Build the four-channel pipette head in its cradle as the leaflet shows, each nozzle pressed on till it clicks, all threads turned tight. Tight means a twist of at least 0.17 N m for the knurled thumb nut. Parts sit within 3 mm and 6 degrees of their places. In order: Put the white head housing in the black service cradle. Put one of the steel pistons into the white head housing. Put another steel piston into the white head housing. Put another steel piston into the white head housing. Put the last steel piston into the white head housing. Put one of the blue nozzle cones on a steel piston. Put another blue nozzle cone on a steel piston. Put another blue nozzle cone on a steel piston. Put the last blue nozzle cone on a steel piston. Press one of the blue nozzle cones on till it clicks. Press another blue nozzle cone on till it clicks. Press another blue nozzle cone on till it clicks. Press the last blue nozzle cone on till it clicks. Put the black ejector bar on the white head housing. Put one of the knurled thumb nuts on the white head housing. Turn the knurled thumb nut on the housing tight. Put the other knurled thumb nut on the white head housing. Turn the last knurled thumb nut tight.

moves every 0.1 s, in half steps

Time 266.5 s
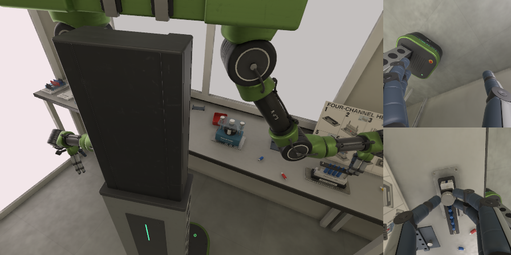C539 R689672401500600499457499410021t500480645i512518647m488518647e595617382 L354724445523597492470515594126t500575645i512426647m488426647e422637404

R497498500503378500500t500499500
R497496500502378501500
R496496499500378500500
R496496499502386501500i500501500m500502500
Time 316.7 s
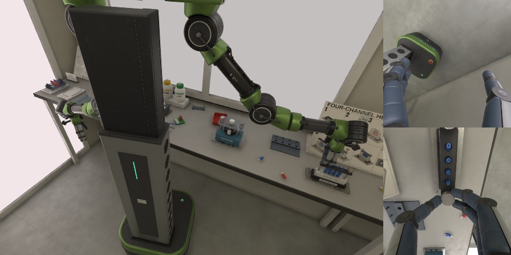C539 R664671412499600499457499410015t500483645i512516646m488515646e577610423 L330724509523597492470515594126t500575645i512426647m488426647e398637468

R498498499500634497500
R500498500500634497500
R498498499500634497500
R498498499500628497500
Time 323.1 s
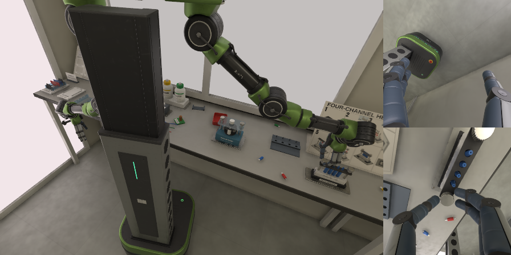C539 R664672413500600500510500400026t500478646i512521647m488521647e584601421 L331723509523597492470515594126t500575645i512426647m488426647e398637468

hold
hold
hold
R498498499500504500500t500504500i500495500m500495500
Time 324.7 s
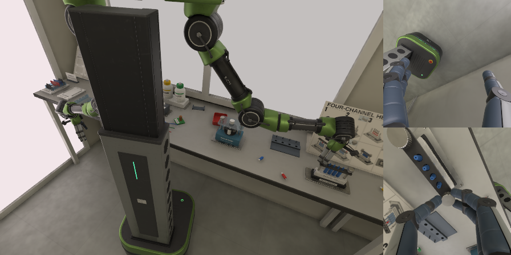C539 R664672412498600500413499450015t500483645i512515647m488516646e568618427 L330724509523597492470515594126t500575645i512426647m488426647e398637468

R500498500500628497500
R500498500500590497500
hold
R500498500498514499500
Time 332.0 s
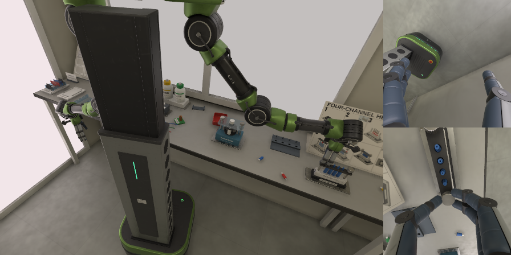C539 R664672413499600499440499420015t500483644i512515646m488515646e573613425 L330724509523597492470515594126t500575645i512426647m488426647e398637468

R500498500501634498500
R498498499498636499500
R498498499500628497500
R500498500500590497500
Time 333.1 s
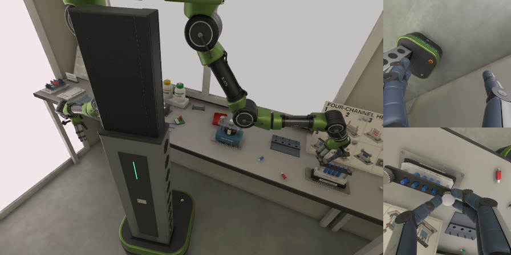C539 R665672413500600500400500498015t500483644i512515646m488516646e563622432 L330724509523597492470515594126t500575645i512426647m488426647e398637468

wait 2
R498498499500498500500t500507497i500494498m500494498
R498498499500488500500t500499500i500499500m500499500
R496498499500450500500t500498500i500501500m500501500
R496498499500408500500t500498500i500503500m500503500
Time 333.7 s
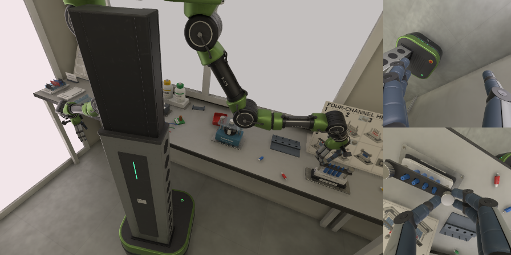C539 R664672413499600500402499482019t500480645i512517646m488516647e564622431 L330724509523597492470515594126t500575645i512426647m488426647e398637468

R497498500500378500500t500498500
R500498500501366498500
R500498500501364498500
R498496499501362498500i500501500m500501500
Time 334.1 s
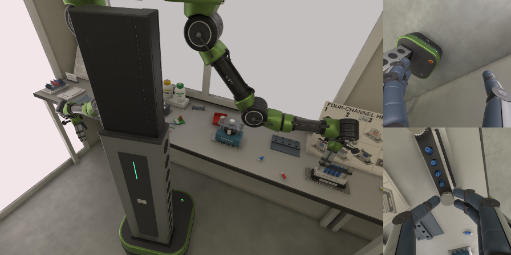C539 R664672413500600499444499417023t500479645i512519646m488519647e571615426 L330724509523597492470515594126t500575645i512426647m488426647e398637468

R497496500501362498500i500501500m500502500
R497496500503370500500i500501500
R498496503502410501500
R496494502502454501500t500501500i500501500
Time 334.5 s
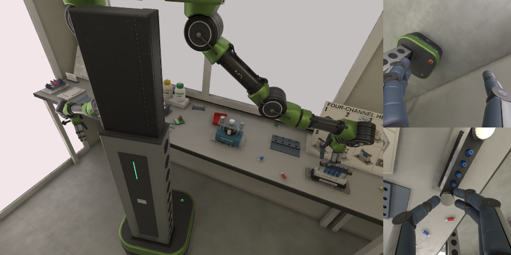C539 R664672413500600500510500400024t500479645i512520646m488521647e584601421 L331723509523597492470515594126t500575645i512426647m488426647e398637468

Rt500500501i500501500
Rt500499500i500501500
R498498499t500499500i500501500m500501500
Rt500499500
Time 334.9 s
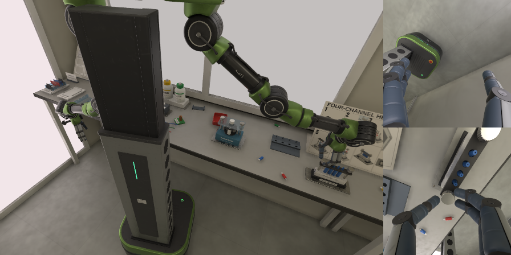C539 R664671413500600500512500401025t500478645i512521646m488521647e585600421 L330724509523597492470515594126t500575645i512426647m488426647e398637468

hold
Rt500503500i500497500m500496500
R498498499500502500500t500504500i500496500m500495500
R498498499500504500500i500496500m500495500
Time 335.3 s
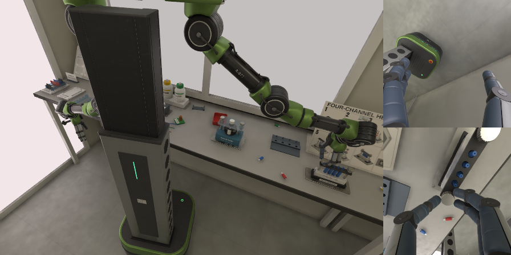C539 R664672413500600500512500401020t500481645i512518646m488518647e585600421 L331723509523597492470515594126t500575645i512426647m488426647e398637468

R498500499500506500500t500504500i500496500m500495500
R498500499498506499500t500499500i500496500m500495500
R498500499498506499500i500499500m500499500
R497500500500512500500t500506498i500497499m500496498
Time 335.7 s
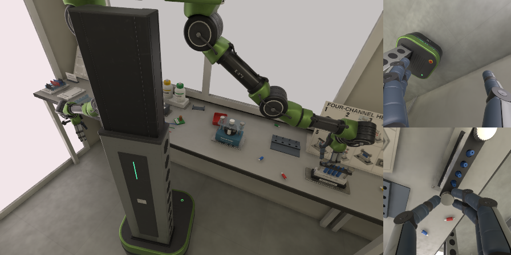C539 R664672413500600499508499400019t500480645i512516647m488516647e585600421 L330724509523597492470515594126t500575645i512426647m488426647e398637468

R499500502500548500500t500514495i500493497m500492496
R500500500500590500500t500517493i500490496m500488495
R498498499501620498500i500490496
R498498499501632498500
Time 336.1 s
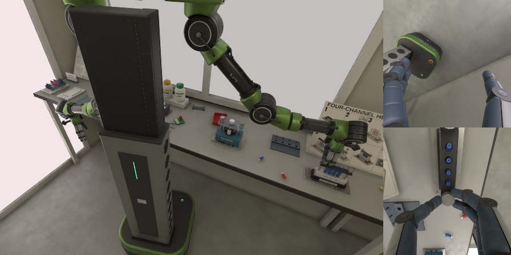C539 R664672413499600499457499410015t500483644i512515646m488516646e577609423 L330724509523597492470515594126t500575645i512426647m488426647e398637468

R498498499501634498500t500514495m500488496
R500498500498636499500
R498498499498634499500
R500498500500628497500
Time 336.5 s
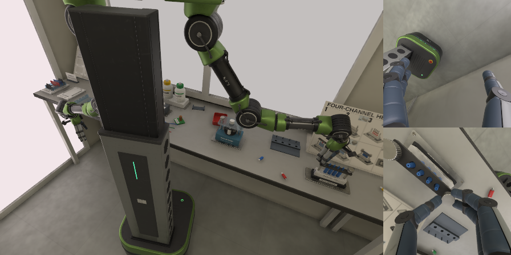C539 R664672412498600500405498469015t500483644i512515646m488516646e566620429 L330724509523597492470515594126t500575645i512426647m488426647e398637468

R500498500500588497500
R500498500500546497500
hold
hold
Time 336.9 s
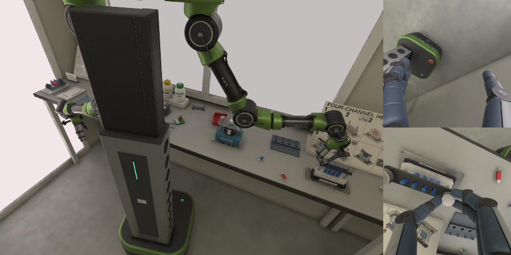C539 R665672412500600500400500498015t500483644i512515646m488516646e564622432 L330724509523597492470515594126t500575645i512426647m488426647e398637468

hold
R498496499498498499500t500510496i500492497m500490496
R498496499498488499500t500504499i500497499m500497499
R497496500500450500500t500499500i500501500m500501500
R497496500500408500500t500498500i500502500m500502500
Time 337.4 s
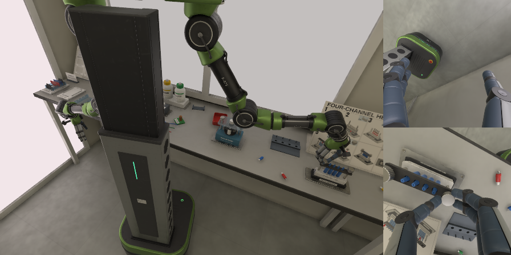C539 R665672413500600500401500489017t500482645i512516646m488516647e564622432 L330724509523597492470515594126t500575645i512426647m488426647e398637468

R497498500500376500500t500497500i500503500m500503500
R497498500501366498500m500503500
R498498499501364498500
R498496499503364500500
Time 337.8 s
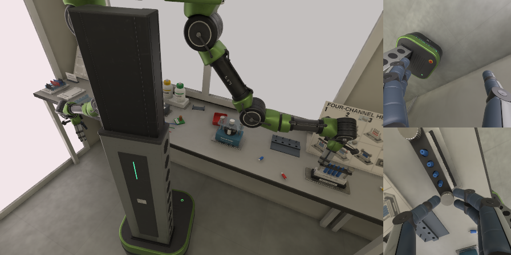C539 R664672413500600499436499423023t500479645i512519646m488519647e571616426 L330724509523597492470515594126t500575645i512426647m488426647e398637468

R500496500502362501500i500501500m500502500
R497496500502370501500i500501500
R498496503503408500500
R496496502
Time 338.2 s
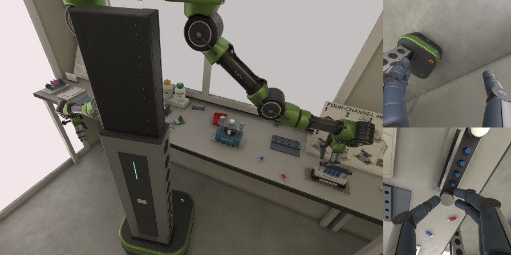C539 R664672413500600500506500400024t500479645i512520646m488521647e584601421 L331723509523597492470515594126t500575645i512426647m488426647e398637468

Ri500501500
Rt500499500
Ri500501500
Rt500503500i500497500m500496500
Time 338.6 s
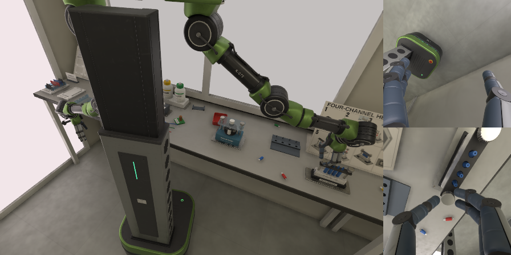C539 R664672413500600500512500401026t500478645i512521646m488521647e585600421 L330724509523597492470515594126t500575645i512426647m488426647e398637468

Ri500496500m500495500
R498498499498504499500t500504500m500495500
R498498499498506499500t500504500i500496500m500495500
R497500500500506500500t500499500i500496500m500495500
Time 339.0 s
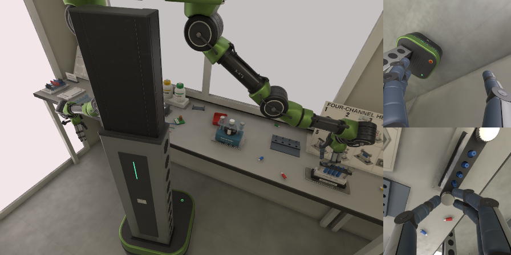C539 R664672413500600500511500401019t500481645i512517646m488517647e585600421 L331723509523597492470515594126t500575645i512426647m488426647e398637468

R497500500500506500500i500499500m500500499
R497500500500512500500t500506498i500497499m500495498
R498500499500548500500t500513495i500493497m500492496
R498500499500590500500t500515495i500491497m500489497
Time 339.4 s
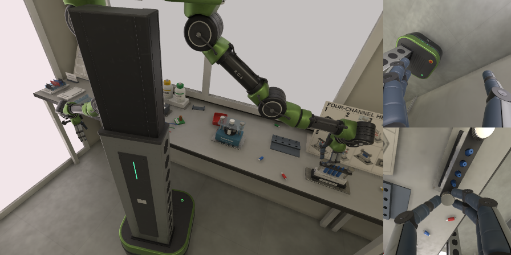C539 R664672413500600500500500400016t500482645i512516646m488516646e583603422 L331723509523597492470515594126t500575645i512426647m488426647e398637468

R498498499500622500500t500511496i500493497m500491497
R498498499500632500500t500512496i500491497m500490497
R500498500501634498500t500513495i500490496m500488496
R500498500500634497500t500514494i500489496
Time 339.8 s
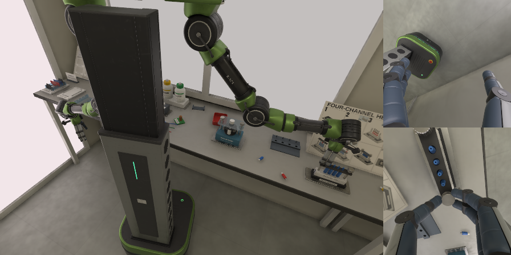C539 R664672412499600500432499427015t500483644i512516646m488515646e571616426 L330724509523597492470515594126t500575645i512426647m488426647e398637468

R498498499500634497500
R498498499500628497500
R500498500500590497500
hold
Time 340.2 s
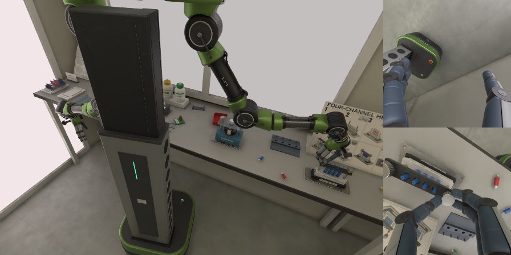C539 R664672412499600501400500492015t500483644i512515646m488515646e564622431 L330724509523597492470515594126t500575645i512426647m488426647e398637468

R500498500498514499500
hold
hold
R498496499500498500500t500510496i500492497m500491496
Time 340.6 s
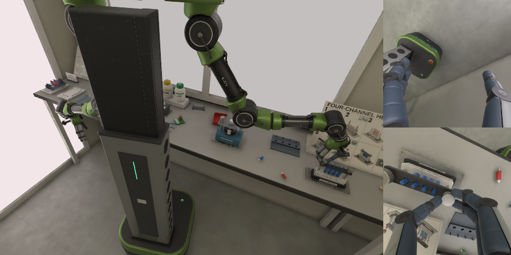C539 R665672413500600500400500498015t500483644i512515646m488515646e563622432 L330724509523597492470515594126t500575645i512426647m488426647e398637468

R498496499500488500500t500503499i500497499m500497499
R498496499500450500500t500499500i500501500m500501500
R497496500500408500500t500498500i500502500m500502500
R497498500500376500500t500497500i500503500m500503500
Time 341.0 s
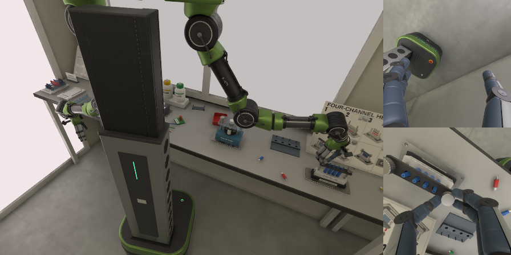C539 R664672413499600500404499474019t500481645i512517646m488517647e565621430 L330724509523597492470515594126t500575645i512426647m488426647e398637468

R497498500501366498500
R498498499501364498500m500502500
R498496499501364498500
R498496499501362498500t500501500i500501500m500503500
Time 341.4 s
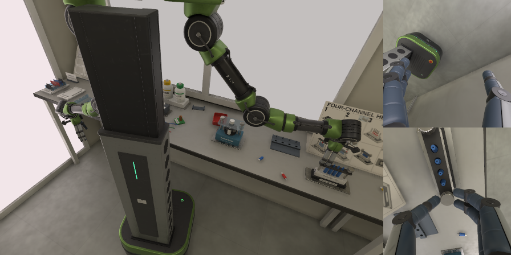C539 R664672413500600499453499412023t500479645i512519646m488519647e574613424 L330724509523597492470515594126t500575645i512426647m488426647e398637468

R497496500503370500500t500500501i500502500
R498496503503408500500
R498496503502454501500i500501500
hold
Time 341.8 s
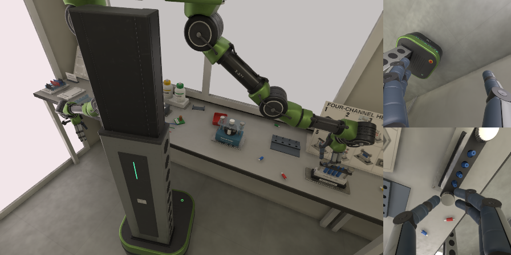C539 R664672413500600500511500401025t500479646i512521646m488522647e585600421 L331723509523597492470515594126t500575645i512426647m488426647e398637468

Rt500499500
hold
Rt500505500i500497501m500496500
R498498499500502500500i500496501m500495500
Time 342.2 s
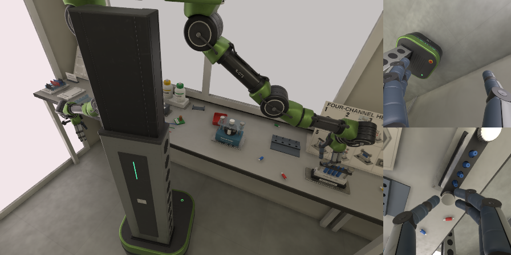C539 R664672413500600500512500401025t500479646i512520646m488521647e585600421 L330724509523597492470515594126t500575645i512426647m488426647e398637468

R498498499500504500500t500505500i500496500m500495500
R497498498500506500500t500501500i500494500m500495500
Rt500502500i500498500m500499500
R497500498500506500500t500508497i500495498m500496498
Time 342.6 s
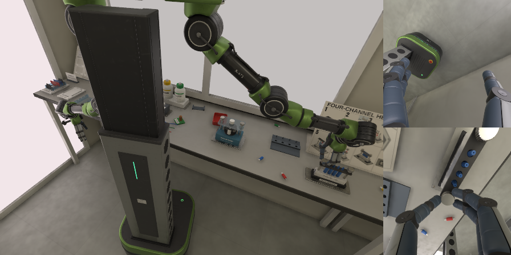C539 R664672413500600500510500400018t500481646i512517647m488517647e585600421 L330723509523597492470515594126t500575645i512426647m488426647e398637468

R497500500500512500500t500514494i500491496m500492497
R498500499498550499500t500518492i500488495m500489495
R500500500498590499500t500516493m500489496
R500498500500620500500
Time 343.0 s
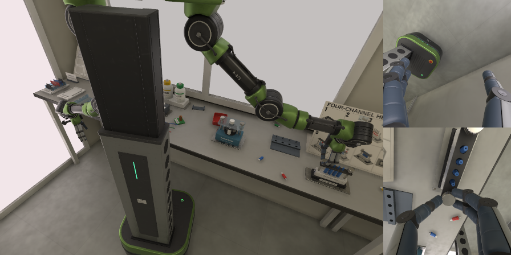C539 R664672413500600499485499401015t500484645i512516646m488516646e580606422 L331723509523597492470515594126t500575645i512426647m488426647e398637468

R498498499501632498500i500488495m500489496
R498498499501634498500
R498498499500636497500
R497498500500634497500
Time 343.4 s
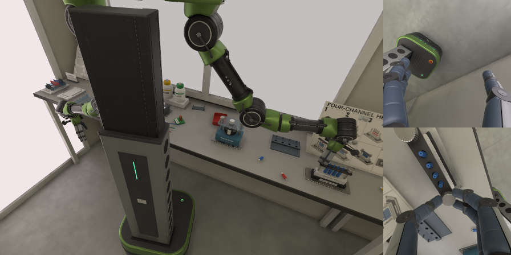C539 R664672412499600500419499442015t500484645i512516646m488516646e568618427 L330723509523597492470515594126t500575645i512426647m488426647e398637468

R500498500500628497500
R500498500500590497500
hold
hold
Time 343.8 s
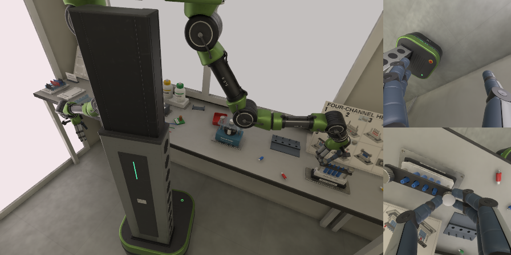C539 R665672412500600500400500497015t500484645i512516646m488516646e563622432 L331724509523597492470515594126t500575645i512426647m488426647e398637468

hold
hold
R497496500500498500500t500508497i500494498m500494498
R497496500500488500500t500499500i500499500m500499500
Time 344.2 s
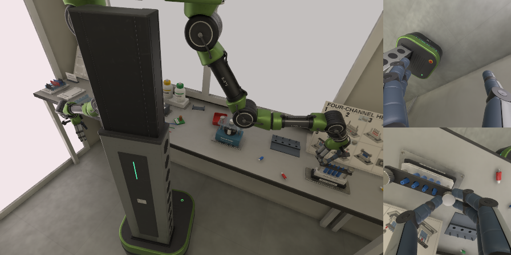C539 R665672412500600500400500497016t500484645i512517646m488516646e563622432 L330724509523597492470515594126t500575645i512426647m488426647e398637468

R497496500500450500500t500499500i500501500m500502500
R497498500500408500500t500498500i500503500m500503500
R497498500500378500500t500498500i500503500m500504500
R497498500500366500500
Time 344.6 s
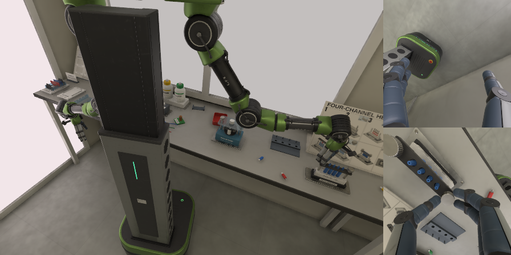C539 R664672413499600499411499455021t500480645i512519646m488519646e566620429 L330724509523597492470515594126t500575645i512426647m488426647e398637468

R498496499501364498500m500501500
R497496500501362498500t500500499
R497496500503362500500
R497496500503370500500
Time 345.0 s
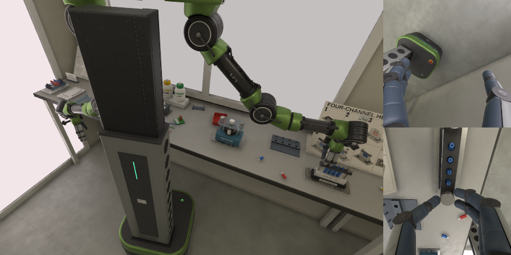C539 R664672413500600499483499402023t500480644i512520647m488520646e577609423 L330724509523597492470515594126t500575645i512426647m488426647e398637468

R499496502503410500500
R499496502502454501500
hold
R496496499t500499501i500501500m500501500
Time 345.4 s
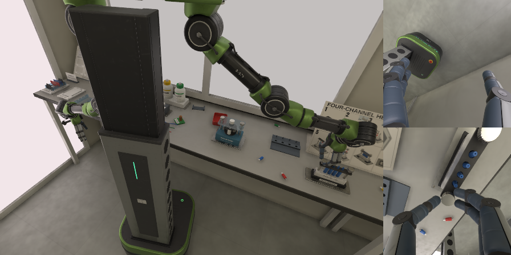C539 R664672413500600500513500401023t500480644i512520647m488520646e586599421 L331723509523597492470515594126t500575645i512426647m488426647e398637468

Rt500498501
hold
Rt500503500i500496500m500497500
R498498499500502500500t500504500i500495500m500496500
R498498499498504499500t500504500i500495500
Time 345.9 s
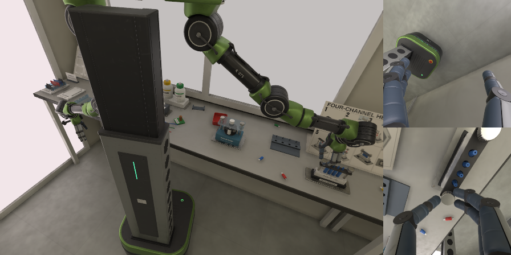C539 R664672413500600500512500401021t500481645i512519647m488519646e585600421 L330723509523597492470515594126t500575645i512426647m488426647e398637468

R498498499498506499500t500504500i500495500m500496500
R498500499500506500500t500499500i500500499m500496500
R498500499501506498500m500496500
R498500499501512498500t500504499i500496499m500498500
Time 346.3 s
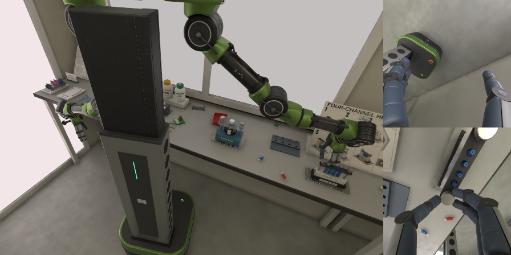C539 R664672413500600500509500400019t500480646i512517646m488516647e585600421 L330724509523597492470515594126t500575645i512426647m488426647e398637468

R498500499500548500500t500511497i500491498m500495498
R500500500500590500500
R500500500500622500500t500511496i500492497m500494497
R498498499500632500500t500512495i500490497m500493497
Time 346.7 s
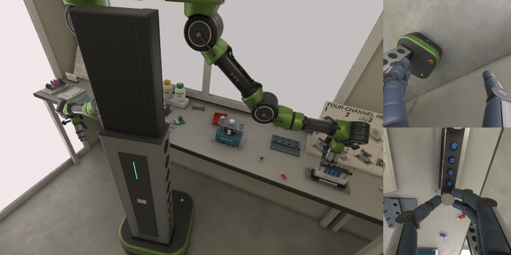C539 R664672412499600499466499406016t500482645i512516646m488515646e577610423 L330724509523597492470515594126t500575645i512426647m488426647e398637468

R498498499501634498500t500514494i500489496m500492496
R498498499500634497500t500515494i500488496m500490497
R498500499500634497500i500487495m500490496
R500498500498628499500
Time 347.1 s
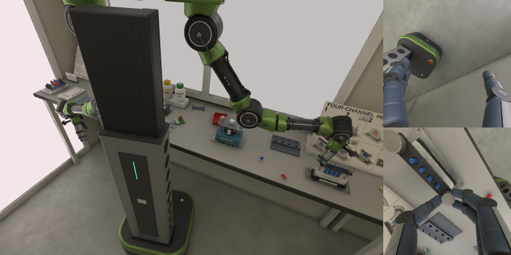C539 R664672412499600500409499460015t500483645i512516646m488515646e566620429 L331723509523597492470515594126t500575645i512426647m488426647e398637468

R500498500500590497500
hold
hold
hold
